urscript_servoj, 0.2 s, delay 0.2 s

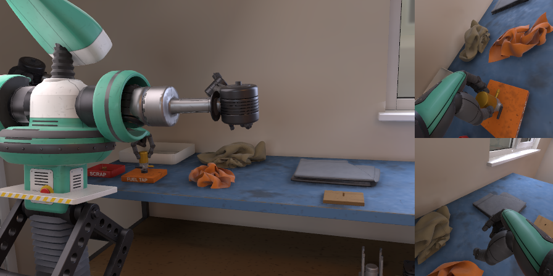R joints 71 91 -58 125 49 -69 115, 520 -383 210, 51 28 -82, 49 -87 0, 26, tips 15 18 124, 15 75 125, 6 43 74, -10 40 66, -21 39 60. L joints 125 32 -125 117 65 -38 64, 467 3 96, -1 -1 -100, -81 59 0, 28, tips 17 -25 124, 24 -67 125, 6 -69 125, -10 -42 56, -22 -42 51. Torso joints 236. Base. Camera -859 -789 429, 92 36 -18, 36 -93 -4
servoj([1.2365, 1.5859, -1.0199, 2.1853, 0.8621, -1.2026, 2.0027]) # right
rq_move(185) # right
set_thumb([0.015, 0.018, 0.124]) # right
set_index([0.015, 0.075, 0.125]) # right
set_middle([0.006, 0.043, 0.074]) # right
set_ring([-0.010, 0.040, 0.066]) # right
set_little([-0.021, 0.039, 0.060]) # right
servoj([2.1731, 0.5610, -2.1879, 2.0480, 1.1399, -0.6615, 1.1218]) # left
rq_move(181) # left
set_thumb([0.017, -0.025, 0.124]) # left
set_index([0.024, -0.067, 0.125]) # left
set_middle([0.006, -0.069, 0.125]) # left
set_ring([-0.010, -0.042, 0.056]) # left
set_little([-0.022, -0.042, 0.051]) # left
set_torso([0.236])
set_base([0.000, 0.000, 0.0000])

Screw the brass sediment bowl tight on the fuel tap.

servoj([1.2369, 1.5806, -1.0195, 2.1835, 0.8601, -1.2078, 2.0026]) # right
rq_move(186) # right
set_middle([0.006, 0.043, 0.075]) # right
servoj([2.0969, 0.6411, -2.1340, 1.9112, 1.7266, -0.5070, 0.0717]) # left
rq_move(222) # left
set_thumb([0.014, -0.048, 0.117]) # left
set_index([0.022, -0.056, 0.122]) # left
set_middle([0.006, -0.058, 0.121]) # left
set_ring([-0.011, -0.042, 0.056]) # left
set_little([-0.021, -0.042, 0.051]) # left
set_base([0.000, 0.000, 0.0001])
